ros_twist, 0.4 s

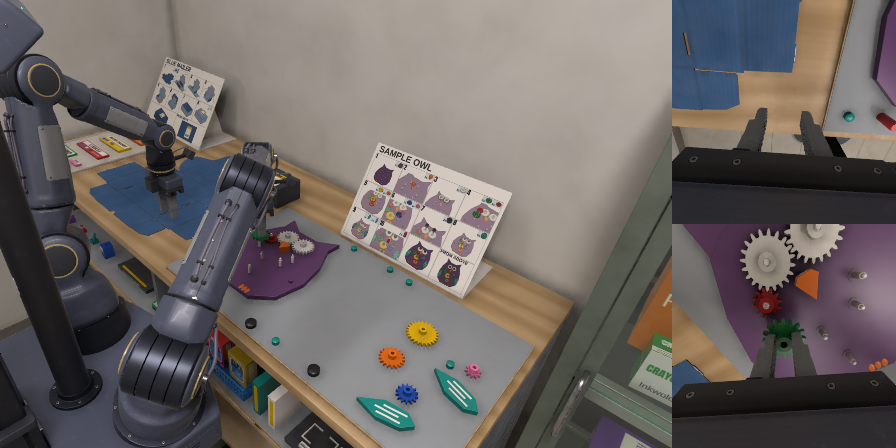R 527 126 83, 0 -1 -100, -41 -91 0, 18. L 375 333 112, 0 0 -100, 0 -100 0, 38. Base. Camera -141 -694 799, 65 53 -55, 67 -74 7

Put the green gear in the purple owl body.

right_twist: {linear: {x: 0.001, y: 0.005, z: -0.009}, angular: {x: 0.00, y: 0.00, z: 0.00}}
right_gripper: {position: 0.000}
left_twist: {linear: {x: 0.000, y: 0.000, z: 0.000}, angular: {x: 0.00, y: 0.00, z: 0.00}}
left_gripper: {position: 0.038}
cmd_vel: {linear: {x: 0.000, y: 0.000}, angular: {z: 0.000}}
